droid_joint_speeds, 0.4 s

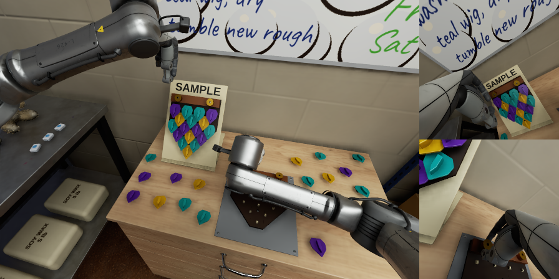R joints 44 27 -62 109 13 -104 97, 611 -77 46, 2 3 -100, 90 -43 1, 11, tips 16 32 134, 16 69 135, 7 49 67, -11 46 60. L joints 74 55 -48 119 61 -97 71, 654 163 362, 0 0 -100, -100 0 0, 5, tips 17 -35 122, 19 -66 124, 7 -47 80, -11 -44 71. Torso joints 730. Base. Camera 138 8 633, 72 7 -69, 9 -100 0

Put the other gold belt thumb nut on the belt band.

[0.01, 0.11, -0.04, 0.06, 0.04, 0.23, -0.22, 0.88, 0.001, -0.025, 0.005, -0.002, 0.019, 0.004, 0.000, 0.000, 0.000, 0.000, 0.000, 0.000, 0.00, 0.00, 0.00, 0.00, 0.00, 0.00, 0.00, 0.96, 0.000, 0.000, 0.000, 0.000, 0.000, 0.000, 0.000, 0.000, 0.000, 0.000, 0.000, 0.000, 0.000, 0.000, 0.000, 0.000]
